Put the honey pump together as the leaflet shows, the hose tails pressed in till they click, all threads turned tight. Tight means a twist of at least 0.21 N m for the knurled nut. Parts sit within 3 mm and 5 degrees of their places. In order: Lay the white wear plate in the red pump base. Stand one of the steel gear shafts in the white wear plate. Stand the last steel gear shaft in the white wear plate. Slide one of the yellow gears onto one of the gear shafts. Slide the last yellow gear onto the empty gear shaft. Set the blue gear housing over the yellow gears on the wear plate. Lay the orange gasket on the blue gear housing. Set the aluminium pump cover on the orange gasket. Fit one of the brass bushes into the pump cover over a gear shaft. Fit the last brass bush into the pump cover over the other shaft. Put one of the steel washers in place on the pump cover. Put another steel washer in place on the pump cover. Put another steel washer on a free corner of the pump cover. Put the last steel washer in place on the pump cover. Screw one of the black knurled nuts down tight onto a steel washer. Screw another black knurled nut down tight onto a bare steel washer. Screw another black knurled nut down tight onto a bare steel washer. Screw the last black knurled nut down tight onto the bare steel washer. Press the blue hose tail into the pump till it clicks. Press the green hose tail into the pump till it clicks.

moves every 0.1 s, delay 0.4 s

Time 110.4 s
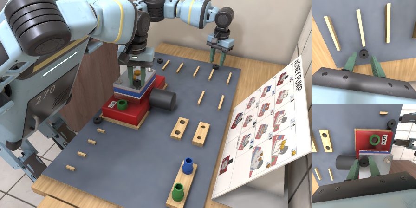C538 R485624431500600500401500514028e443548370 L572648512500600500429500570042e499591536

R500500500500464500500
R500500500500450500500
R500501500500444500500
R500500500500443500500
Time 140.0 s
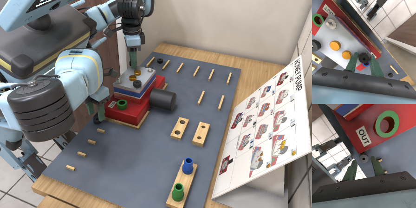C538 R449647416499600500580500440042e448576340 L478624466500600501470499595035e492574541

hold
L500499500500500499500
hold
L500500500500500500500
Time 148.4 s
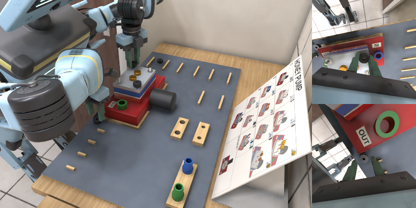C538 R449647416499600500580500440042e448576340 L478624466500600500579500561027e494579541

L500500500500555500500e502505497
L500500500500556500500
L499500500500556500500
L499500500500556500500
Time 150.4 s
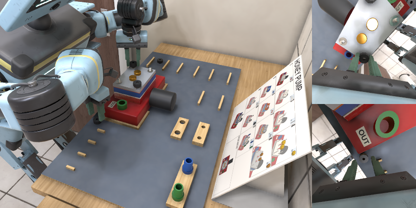C538 R449647416499600500580500440042e448576340 L478624466500600500400500497027e499594535

L500500500500452500500
L500500500500445500500e497491505
L500500500500444500500
L500500500500444500500
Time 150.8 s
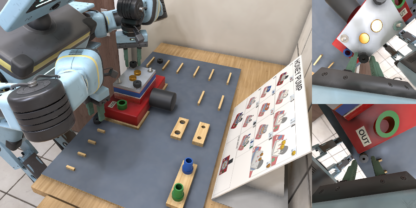C538 R449647416499600500580500440042e448576340 L478624466500600501403500476035e499593535

L500500500500444500500e498491504
L501500500500445500500
L500500500500445500500
L500500500500444500500e496490502
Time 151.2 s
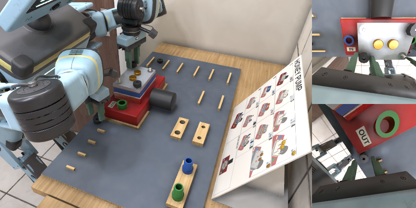C538 R449647416499600500580500440042e448576340 L478624466499600500451500413035e498590537

L500500500500444500500
L500500500500444500500
L500500500501445500500
L500500500501445500500e497489500
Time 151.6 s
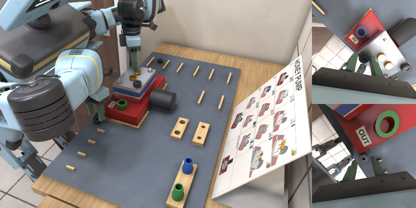C538 R449648416499600500580500440042e448576340 L478624466499600500532500405035e497587538

L500499499500444500500
L500499500500444500500
L500500500500444500500
L500500500500444500500e496491502
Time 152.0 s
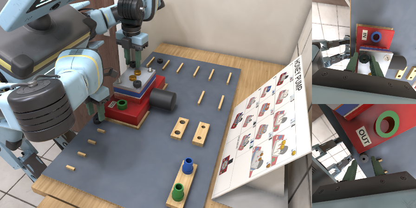C538 R449647416499600500580500440042e448576340 L478624466500600501592501461035e496584539

L500500500500444500500
L500500500500444500500
L500500500500445500500
L500500500500445499500e496491502
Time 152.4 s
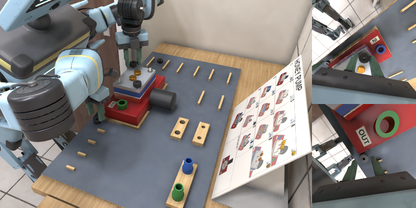C538 R449648416499600500580500440042e448576340 L478624466499600501590500543035e494580540

L500500500500444500500
L500499500500444500500
L500500500500444500500e496492502
L500500500500445500500
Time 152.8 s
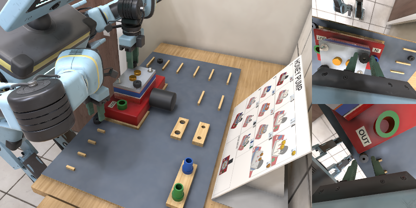C538 R449647416499600500580500440042e448576340 L478624466499600501528500596035e493577541

L500500500500449500500
L500500500500468500500
L500500500500488500500
hold
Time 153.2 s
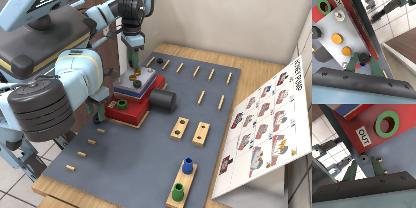C538 R449648416499600500580500440042e448576340 L478624466499600501447499585035e491574541

hold
L500500500500509499487
L500500500500520500500e500500500
L500500500500535500500
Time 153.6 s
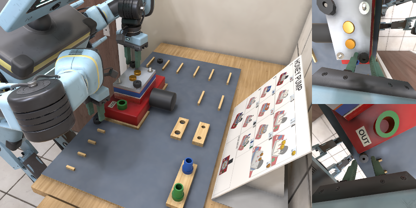C538 R449647416499600500580500440042e448576340 L478624466499600501418499557035e491572541

L500500500500548500500
L500500500500554500500e503506499
L500500500500556500494
L500500500500556500500
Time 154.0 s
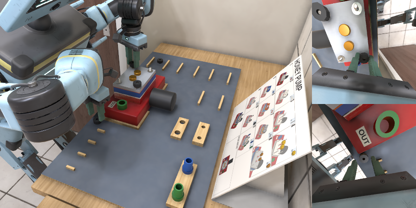C538 R449648416499600500580500440042e448576340 L478624466500600501432499573027e491572541

L500500500500556500500
L500500499500556500500e503506499
L500500499500555501500
L500500499500555501500
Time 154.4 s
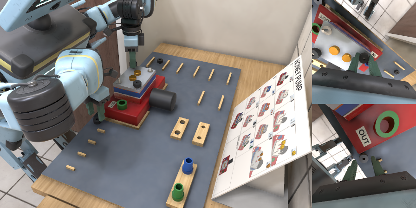C538 R449647416499600500580500440042e448576340 L478624466500600500507500600027e492575541

L500500499500556500500e503507499
L500500499500556500500
L500500499500556500500
L500500499500556500500e503506498
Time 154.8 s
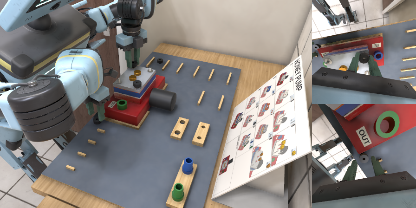C538 R449647416499600500580500440042e448576340 L478624466500600500579500562027e493579540

L499500499500556500500
L499500499500556500500
L499500499500556500500e503507497
L499500499500556500500
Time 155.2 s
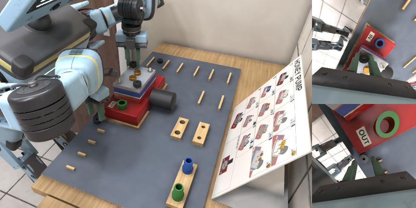C538 R449647416499600500580500440042e448576340 L478624466500600500598500482027e495582540

L499500499500556500500e503506497
L499500499500556500500
L499500499500556500500
L499500500500556500500e502506499
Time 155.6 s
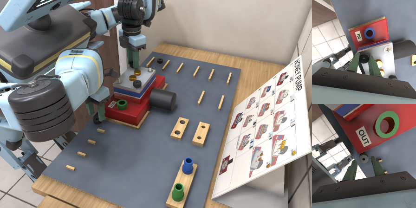C538 R449648416499600500580500440042e448576340 L478624466500600500552500415027e496585539

L499500500500556500500
L499500500500556500500
L499500500500556500500
L499500500500556501500e502507498
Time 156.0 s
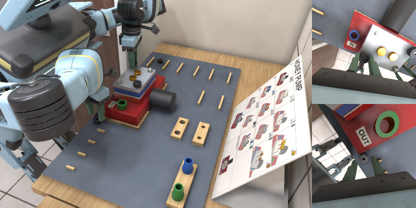C538 R449648416499600500580500440042e448576340 L478624466500600501471500404027e498589537

L499500500500552501500
L499500500500532501500
L499500500500511501500
hold
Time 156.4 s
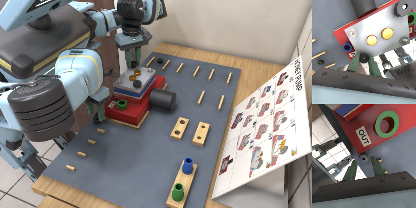C538 R449647416499600500580500440042e448576340 L478624466500600500409500459027e499592536

hold
L499500500500492500510
L499500500500481500508
L500500500500464501500
